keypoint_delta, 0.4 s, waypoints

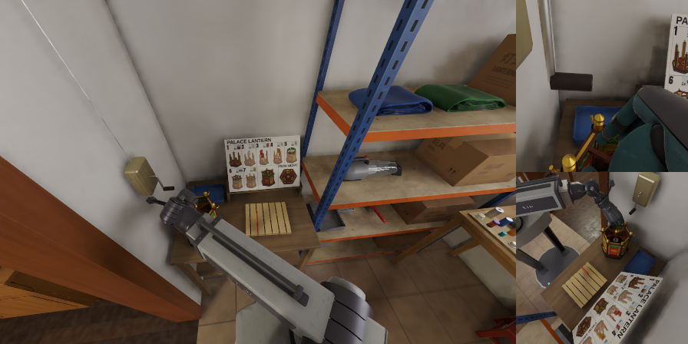R -341 624 438, -50 86 14, 26 0 97, 12, tips 15 26 122, 15 69 123, 6 36 87, -9 31 78, -18 32 70. Base. Camera 880, 0 70 72, 100 0 0

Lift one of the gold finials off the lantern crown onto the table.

R500506498500499505498499497t500500500i500500500m500500500r500500499l501500500 B500500500
